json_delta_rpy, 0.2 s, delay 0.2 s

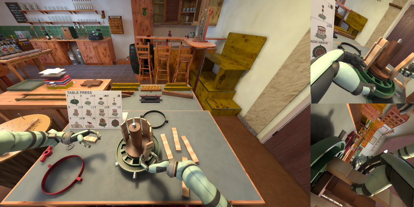R 355 40 142, 82 53 -21, -52 85 9, 25, tips 13 20 104, 19 57 105, 6 57 104. L 427 321 142, -48 -85 -22, -87 49 1, 42, tips 13 -12 104, 20 -66 105, 5 -67 106. Base. Head 0 32. Camera 122 1 632, 79 0 -62, 0 -100 0

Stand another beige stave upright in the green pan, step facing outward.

{"right": {"position": {"x": 3.2, "y": 5.2, "z": -2.5}, "rotation": {"roll": -3.2, "pitch": 2.0, "yaw": -0.5}, "grip": 0.13}}
